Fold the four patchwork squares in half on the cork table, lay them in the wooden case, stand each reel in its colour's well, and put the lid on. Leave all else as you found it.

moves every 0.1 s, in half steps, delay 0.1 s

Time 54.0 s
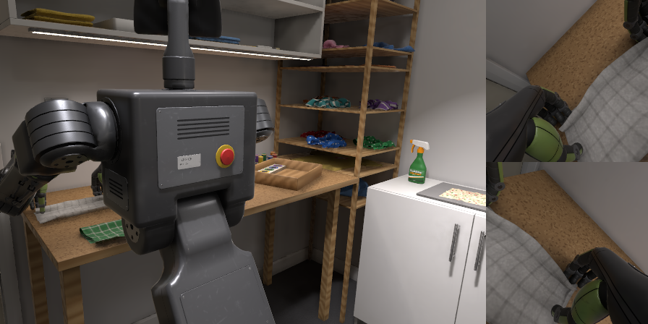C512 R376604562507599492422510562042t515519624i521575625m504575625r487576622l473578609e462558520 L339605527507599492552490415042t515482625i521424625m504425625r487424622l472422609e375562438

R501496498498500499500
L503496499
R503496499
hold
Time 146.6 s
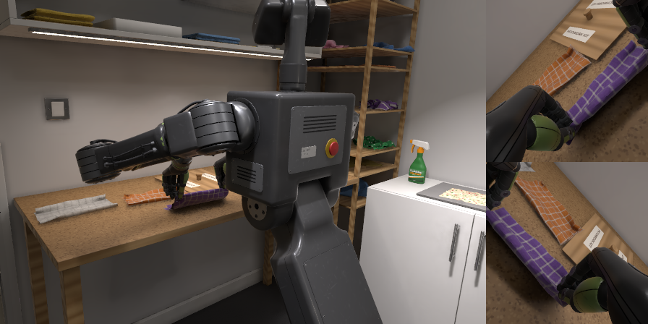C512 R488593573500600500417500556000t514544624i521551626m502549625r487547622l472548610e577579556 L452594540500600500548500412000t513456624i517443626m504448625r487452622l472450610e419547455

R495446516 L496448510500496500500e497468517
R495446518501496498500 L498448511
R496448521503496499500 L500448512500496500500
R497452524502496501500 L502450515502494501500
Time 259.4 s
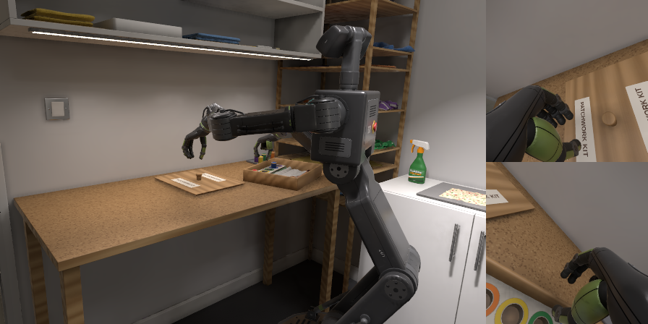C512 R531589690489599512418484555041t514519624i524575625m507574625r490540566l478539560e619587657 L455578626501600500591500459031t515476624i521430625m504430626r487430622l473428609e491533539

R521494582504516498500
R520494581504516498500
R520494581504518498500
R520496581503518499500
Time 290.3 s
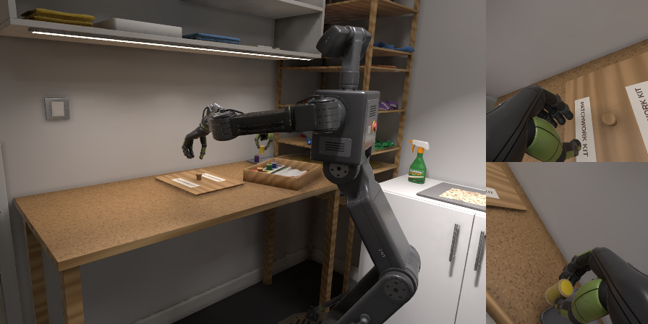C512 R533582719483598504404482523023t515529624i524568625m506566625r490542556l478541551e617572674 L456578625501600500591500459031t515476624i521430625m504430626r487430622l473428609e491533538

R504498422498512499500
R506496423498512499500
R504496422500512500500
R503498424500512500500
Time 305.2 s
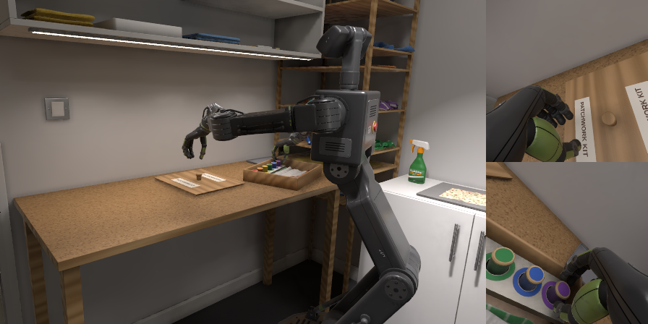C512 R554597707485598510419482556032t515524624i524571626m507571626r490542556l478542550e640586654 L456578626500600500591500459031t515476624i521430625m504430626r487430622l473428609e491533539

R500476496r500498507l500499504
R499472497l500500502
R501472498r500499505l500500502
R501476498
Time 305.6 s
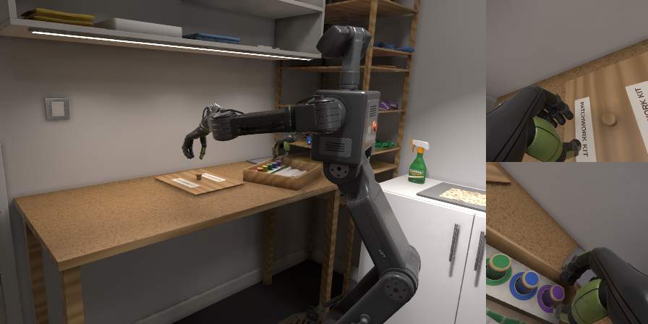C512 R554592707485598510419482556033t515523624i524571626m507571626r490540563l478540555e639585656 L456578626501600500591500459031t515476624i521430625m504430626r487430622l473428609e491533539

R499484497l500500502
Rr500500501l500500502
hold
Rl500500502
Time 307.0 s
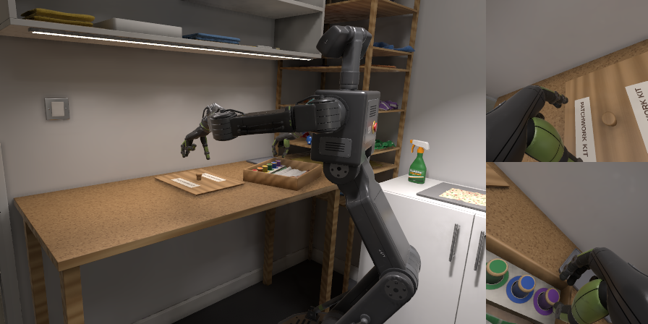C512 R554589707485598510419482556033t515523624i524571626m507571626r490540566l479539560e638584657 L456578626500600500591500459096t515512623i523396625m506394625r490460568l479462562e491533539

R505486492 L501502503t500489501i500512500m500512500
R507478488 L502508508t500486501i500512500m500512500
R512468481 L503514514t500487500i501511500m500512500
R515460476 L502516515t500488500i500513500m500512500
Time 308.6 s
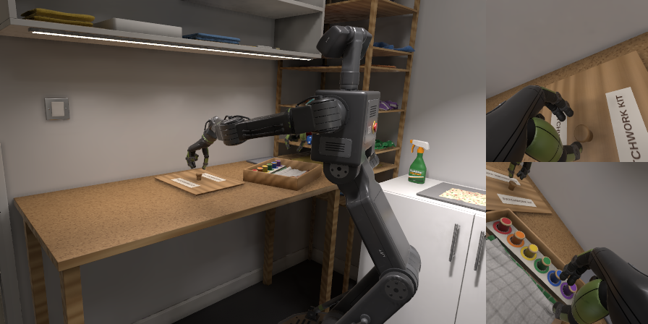C512 R570576682483598506406482528033t515523624i524571626m507571626r490540566l479539560e652583651 L456593639501600500591499459042t515481624i524425625m506424625r490460566l479461559e498539554

R507496488 L499506497r499500500
R503498492498498499500
hold
R501498498
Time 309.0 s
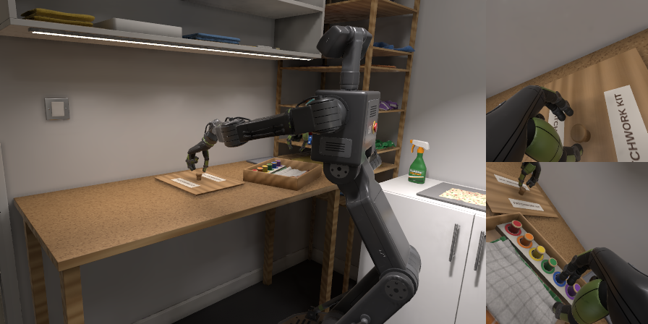C512 R572575679483598505405482524033t515523624i524571626m507571626r490540566l479539560e653583650 L456596639500600500591500459044t515483624i524424625m506424626r490460566l478461560e499541554

hold
hold
L502502497
L502510497
L502518497
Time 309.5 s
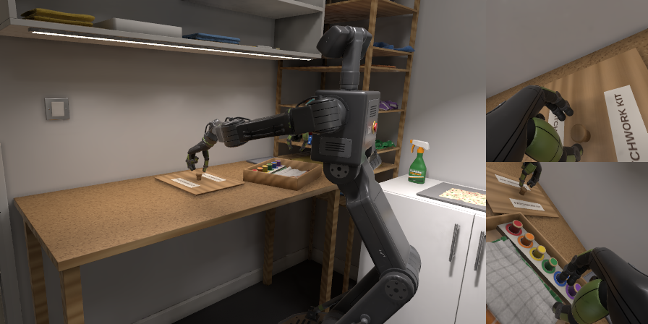C512 R572575679483598504404483524033t515523624i524571626m507571626r490540566l479539560e653583650 L456596639499600500591500459044t515483624i524424625m506424626r490460566l478461560e499541554

L500522496
L502522497501500498500
L502520497
L502516497
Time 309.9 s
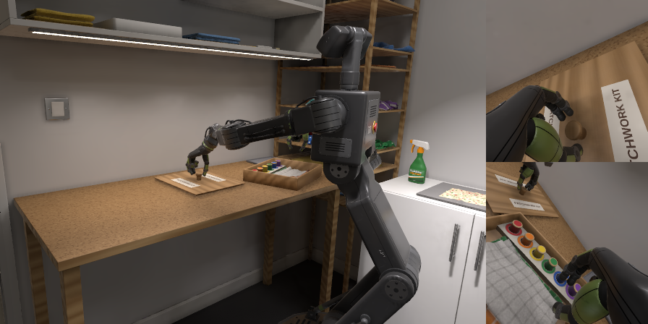C512 R572576679483598504404483524033t515523624i524571626m507571626r490540566l479539560e653583650 L456601639500600500591500459044t515483624i524424625m506424626r490460566l478461560e500543554

L502512497
hold
hold
hold
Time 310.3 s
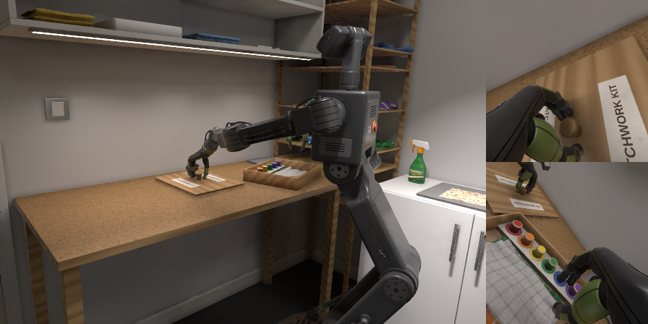C512 R572575679483598504404483524033t515523624i524571626m507571626r490540566l479539560e653583650 L457604639500600500591500459044t515483624i524424625m506424626r490460566l478461560e500545554

Lt500495500i500504500m500506499
hold
Li500504500
Lt500496500i500504500m500505500
Li500504500
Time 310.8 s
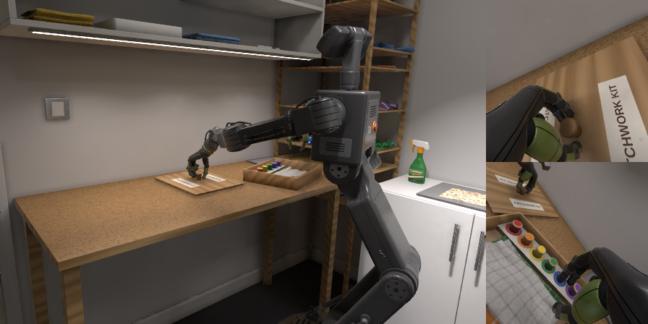C512 R572575679483598504404483524033t515523624i524571626m507571626r490540566l479539560e653583650 L457604639500600500591500459035t515479624i524428625m506429625r490460566l478461560e500545554

Lt500497500i500504500m500504500
Lt500497500i500504500m500505500
Lt500497500i500504500
Lt500496500i500504500m500504500
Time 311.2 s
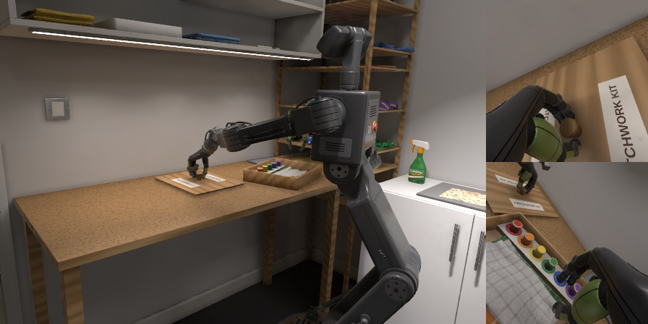C512 R572575679483598504404483524033t515523624i524571626m507571626r490540566l479539560e653583650 L457604639500600500591500459027t515475624i524433625m506434625r490460566l478461560e500545554

Li500504500m500505500
Lt500496500i500504500
Lt500496500i499500500m500505500
Lt500499500i499501500m501500500
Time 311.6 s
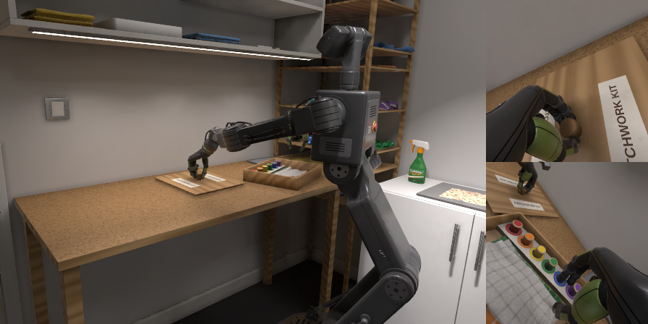C512 R572576679483598504404483524033t515523624i524571626m507571626r490540566l479539560e653583650 L457604639500600500591500459019t515472624i524437625m506439625r490460566l478461560e500545554

Lt501487496i499507498m500505497r500500498l501500498
Lt502475491i498514495m499511494r500500497
Ll501500497
Li498513496m499511496r500500497l501500497
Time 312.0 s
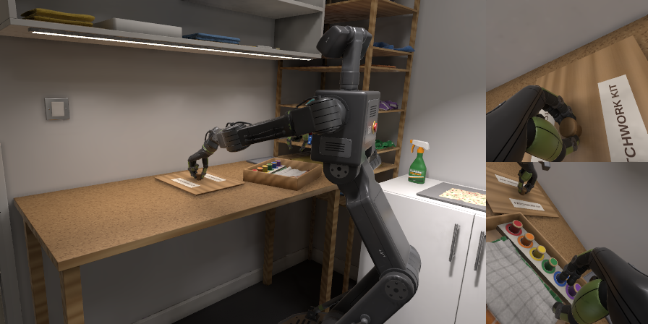C512 R572575679483598504404483524033t515523624i524571626m507571626r490540566l479539560e653583650 L457604639500600500591500459015t515469624i524438625m506441624r490460564l479461558e500545554

Lm500510496r500500497
Ll501500498
Lr500500497l500500498
hold
Li497513495r500499497l500500498
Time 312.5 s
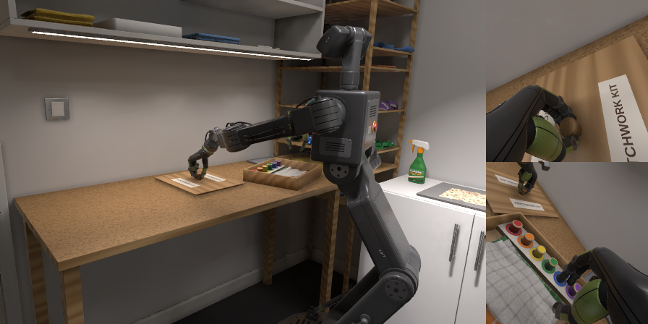C512 R572575679483598504404483524033t515523624i524571626m507571626r490540566l479539560e653583650 L457604639500600500591500459014t515469624i524438625m505442625r490460560l479460555e500545554

hold
Lr500499498l500499498
hold
hold
Lr500499499l500499499
hold
hold
Lr500499499l500499499
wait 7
L502494497
hold
hold
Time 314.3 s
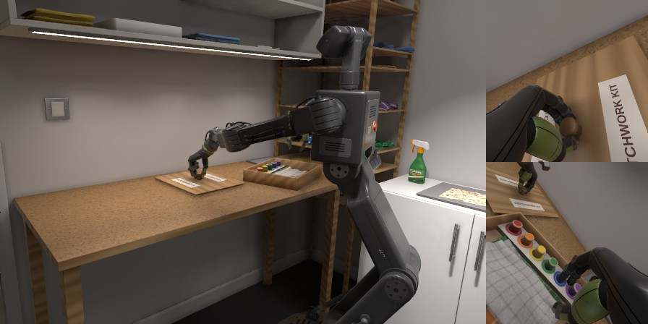C512 R572576679483598504404483524033t515523624i524571626m507571626r490540566l479539560e653583650 L457604639500600500591500459014t515469624i524438625m505442625r490458556l478458551e500545554

L500484496
L500474496e493482503
L501466498
L502458497t501478492i498515495r499499500
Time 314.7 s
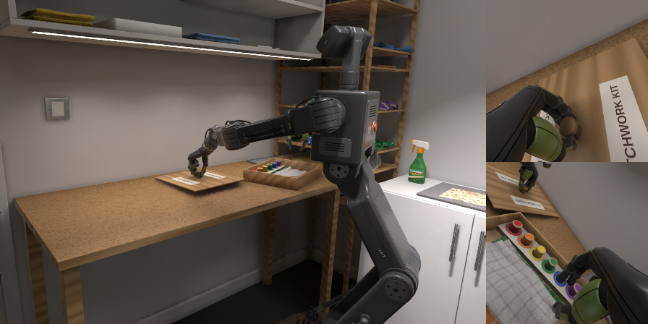C512 R572575679483598504404483524033t515523624i524571626m507571626r490540566l479539560e653583650 L457601639500600500591500459013t515468623i524437625m505442624r490458556l478458551e499543554

L502452497t502475490i498517494m500510495
L502454497t502472488i497519493m500511494
L501454498t503471487m500512493
L499456497m500512494
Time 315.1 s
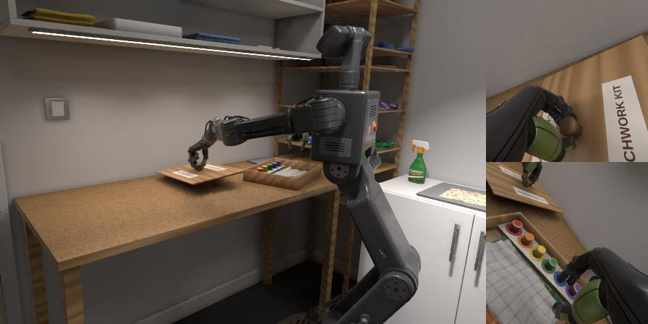C512 R572576679483598504404483524033t515523624i524571626m507571626r490540566l479539560e654583650 L457592639500600500591500459011t514467623i525438625m506443624r490457556l478458551e498539553

L502458497t505472488i496520492
L502458497
L502464497
L502474497
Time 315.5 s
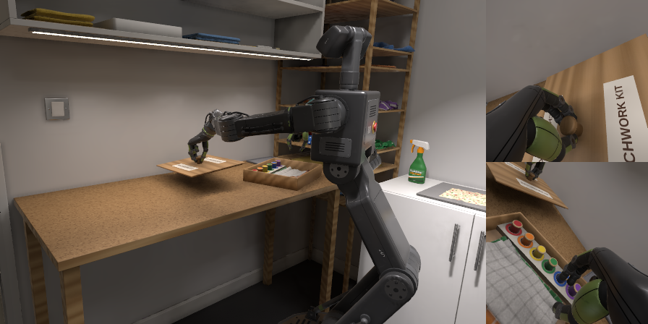C512 R572576679483598504404483524033t515523624i524571626m507571626r490540566l479539560e654583650 L457584639500600500591500459011t514466623i526438625m506443624r490457556l478458551e497536552

L500484496
L499492497
hold
hold
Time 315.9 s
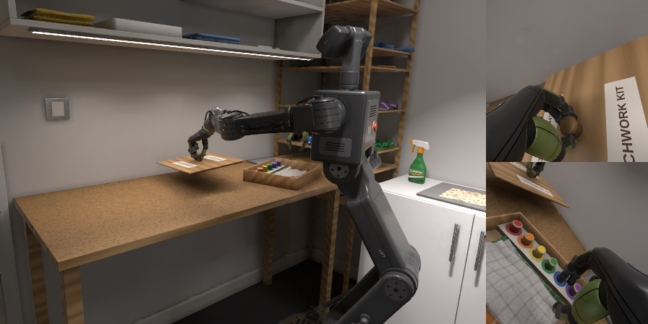C512 R572576679483598504404483524033t515523624i524571626m507571626r490540566l479539560e654583650 L456582639500600500591500459011t514466623i526438625m506443624r490457556l478458551e496534552

hold
Lt506472488i494520492
hold
L502496497
hold
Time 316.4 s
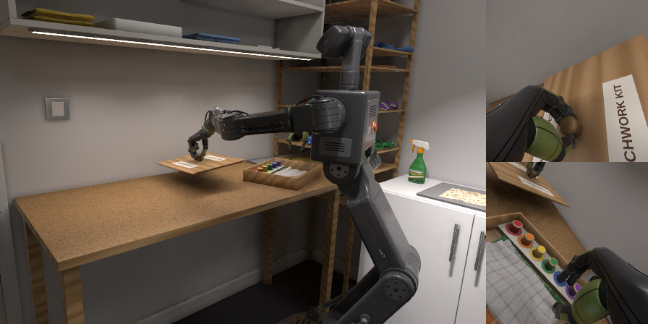C512 R572576679483598504404483524033t515523624i524571626m507571626r490540566l479539560e654583650 L456582639500600500591500459011t516467623i525437625m506444624r490457556l478458551e496534552

hold
hold
B498501496
B491503484
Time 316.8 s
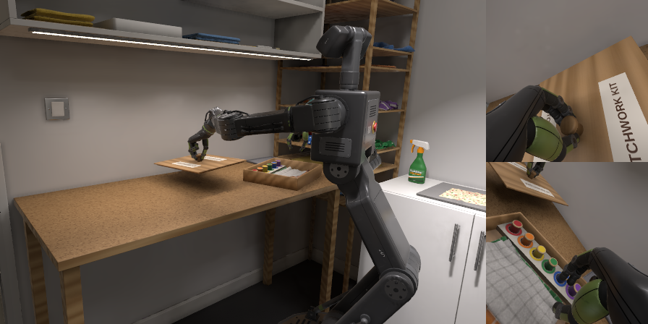C512 R572576679483598504404483524033t515523624i524571626m507571626r490540566l479539560e654583650 L457583639500600500591500459011t517467623i524437625m506445624r490457556l478458551e496535552

B482507467
R507494493502500501500 L509490494 B475510452
R508494491 B469512441
Lt502472488i496522491m499509495 B466514436
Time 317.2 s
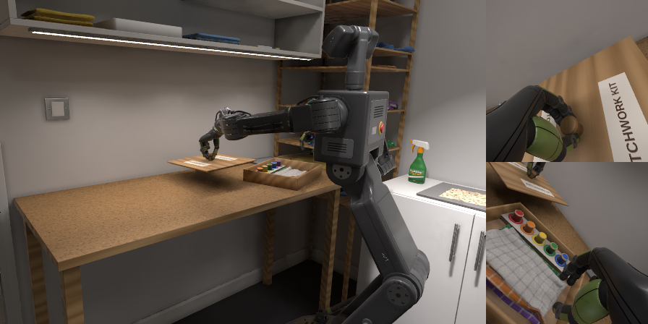C512 R591575675484598506408483535033t515523624i524571626m507571626r490540566l479539560e666583638 L472583648500600500586500449011t517467623i524437625m506445624r490457556l478458551e500535556

B466514435
B469513441
B474511451
B481508464
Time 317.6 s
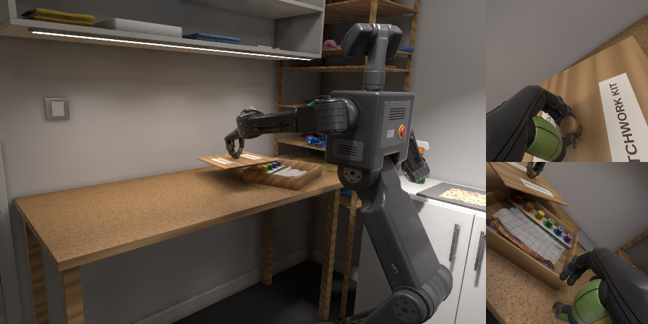C512 R623575662485598510416482551033t515523624i524571626m507571626r490540566l479539560e689583612 L501582657500600500575500434011t516467623i524437625m506445624r490457556l478458551e511535563

B490504480
hold
hold
hold
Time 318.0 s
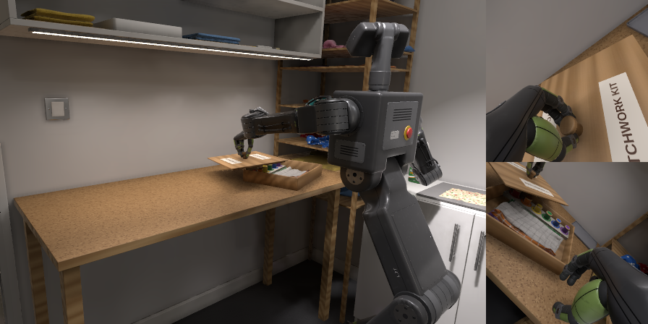C512 R630575658486598510419482556033t515523624i524571626m507571626r490540566l479539560e696583601 L508583659500600500571500430011t516467623i524437625m506445624r490457556l478458551e516535565

hold
hold
hold
hold
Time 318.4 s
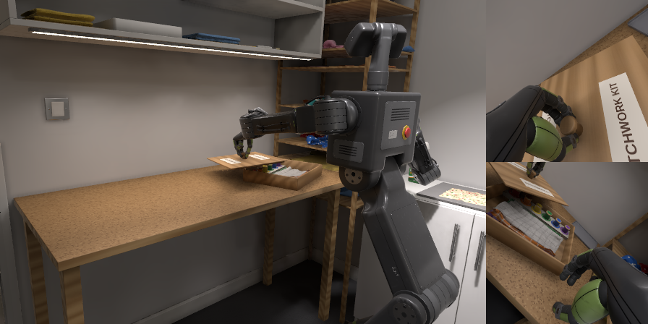C512 R630575658486598510419483556033t515523624i524571626m507571626r490540566l479539560e696583602 L508583660500600500571500430011t516467623i524437625m506445624r490457556l478458551e515535565

hold
hold
hold
L509494496502504501500t502472488m500508496
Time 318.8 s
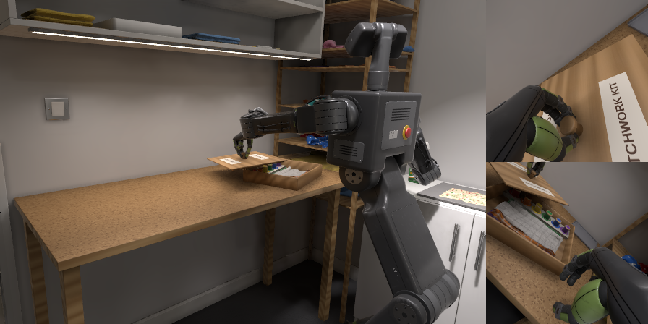C512 R630576658486598510419483556033t515523624i524571626m507571626r490540566l479539560e696583602 L508583660500600500571500430011t516467623i524437625m506445624r490457556l478458551e515535565

L518492497502510504500
L526492500502514504500
L532494501502518504500
L537494502504520505500
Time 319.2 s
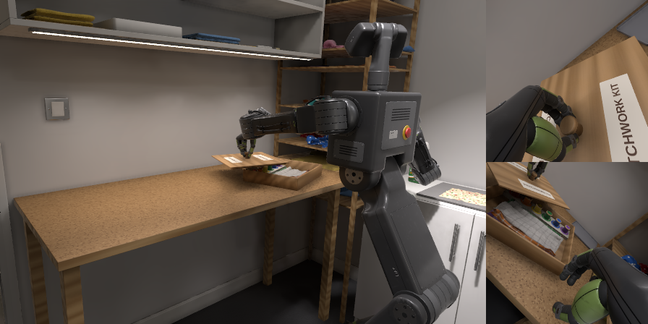C512 R630575658486598510419483556033t515523624i524571626m507571626r490540566l479539560e696583601 L512582660498600501565502424011t516467623i524437625m506445624r490457556l478458551e515535565

L537492502504520505500
L537492502504520505500
L537494502502518504500
L537494502502518504500
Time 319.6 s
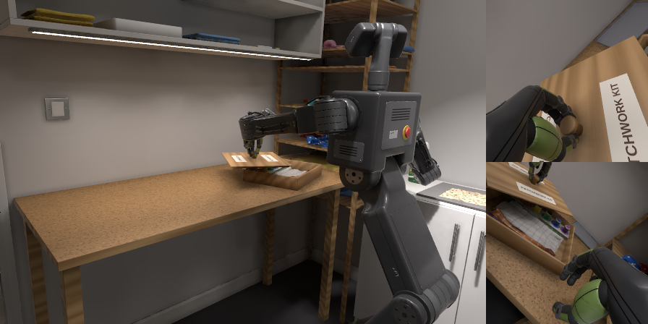C512 R630576658486598510419483556033t515523624i524571626m507571626r490540566l479539560e696583602 L520582662494600504553507415011t516467623i524437625m506445624r490457556l478458551e514536564

L537494502503520502500
L535496501502520501500
L535496501502520501500
L537496502502520501500
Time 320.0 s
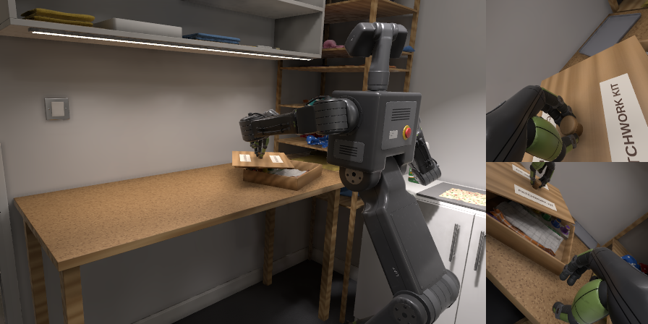C512 R630576658486598510419483556033t515523624i524571626m507571626r490540566l479539560e696583602 L528582663493600506539508408011t516467623i524437625m506445624r490457556l478458551e515537564

L537496502500520500500e506496506
L537496502500520500500e506496506
L536494504501520498500t501473488i496523490m500507496e506498506
L537496502501520498500e507500507
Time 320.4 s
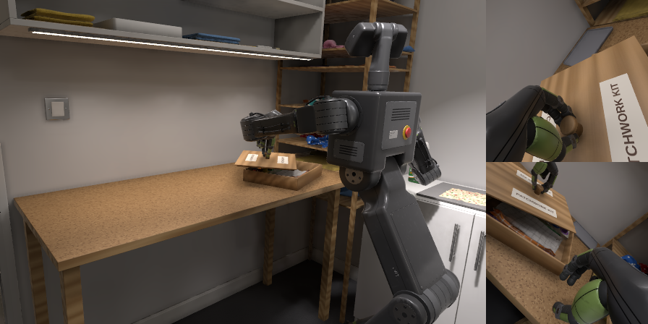C512 R630576658486598510419483556033t515523624i524571626m507571626r490540566l479539560e696583602 L536583664494600508525509403011t516467623i524437625m506445624r490457556l478458551e516537565

L537494502500520500500
L537496502500520500500
L536496504500520500500
L535496501501520498500
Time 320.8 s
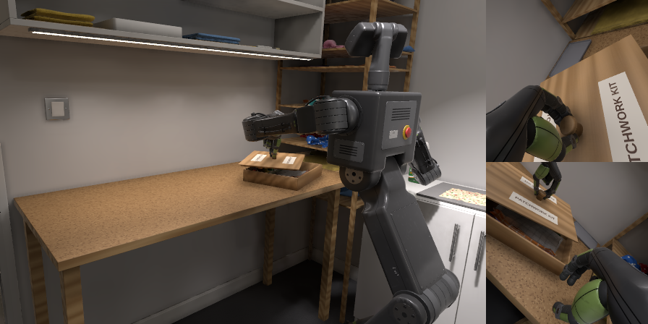C512 R630576658486598510419483556033t515523624i524571626m507571626r490540566l479539560e696582601 L544583665496600508509508401011t515467623i521437625m506445624r490457556l478458551e517537566

L537496502503520499500
L537496502502520501500
L534496502500520500500
L531500500500518500500
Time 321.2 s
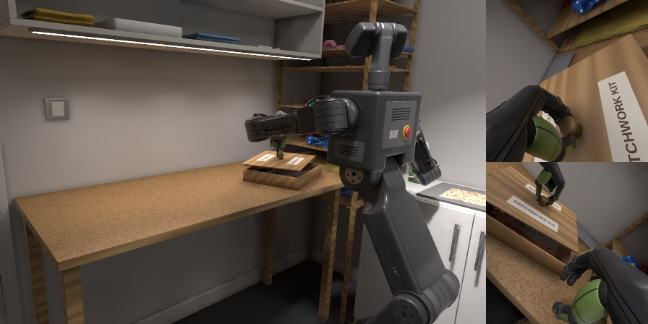C512 R630576658486598510419483556033t515523624i524571626m507571626r490540566l479539560e696583601 L552583667497600509494509401011t515467623i521437625m506445624r490457556l478458551e520538568

L528506501500516500500
L517510499500510500500t500473489m500506498
L505512496
L500506496
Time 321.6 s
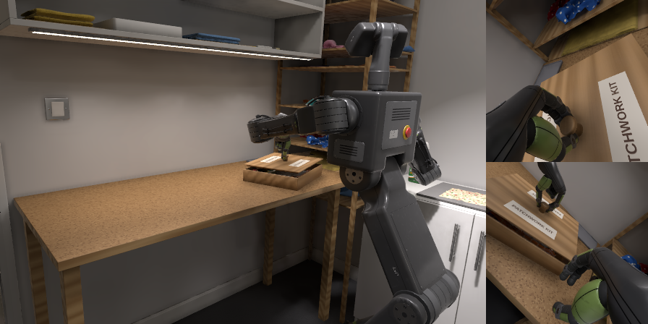C512 R630576658486598510419483556033t515523624i524571626m507571626r490540566l479539560e696583601 L557586667498600509484508402011t515467623i521437625m506445624r490457556l478458551e522539569

hold
hold
hold
hold
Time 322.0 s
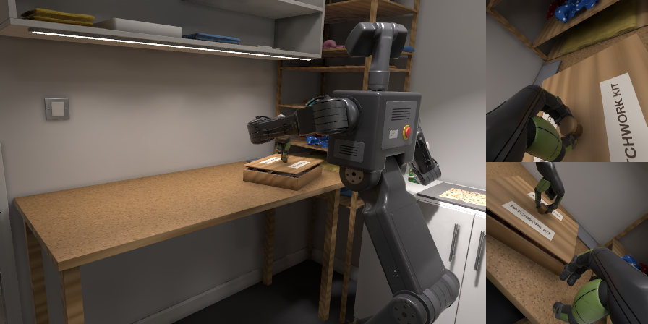C512 R630575658486598510419483556033t515523624i524571626m507571626r490540566l479539560e696583601 L557587667498600509484509402011t514467623i521437625m506445624r490457556l478458551e522540569

L499494497
L499496497500498500500
L499498497
L501500498500498500500
L501500498502498501500
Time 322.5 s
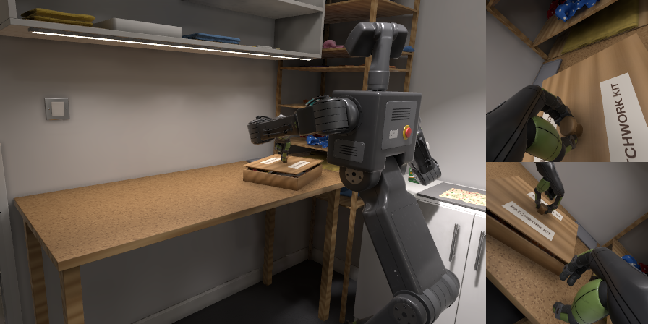C512 R630576658486598510419483556033t515523624i524571626m507571626r490540566l479539560e696583601 L557588667498600509485508401011t514467623i521437625m506445624r490457556l478458551e522540569

L499498497502498501500
L499498497500496500500
L499500497
L500498496500498500500
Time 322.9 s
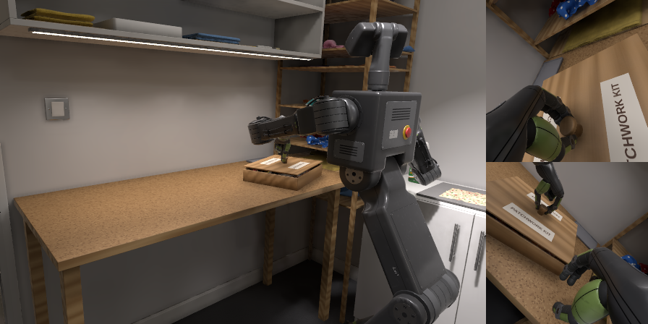C512 R630576658486598510419483556033t515523624i524571626m507571626r490540566l479539560e696583601 L557589668497600509487509401010t512467623i521437625m506445624r490457556l478458551e523541569

L499496497
Lt507480490i501508498m499512493
L500504496
Lt504507505i503492505m501501502r501503510l501503509
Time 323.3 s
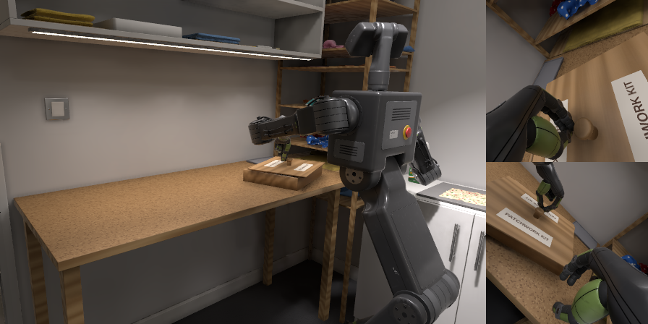C512 R630575658486598510419482556033t515523624i524571626m507571626r490540566l479539560e696583601 L557588668497600509488509401000t512454619i521450621m504448623r490457556l478458551e523541570

Lt502507505i502496503
Lt502506505i501499503r500502509
Lt500503502i500500501m501497501r500500502l500500502
Lt500517501i500486500m501483500r500500501
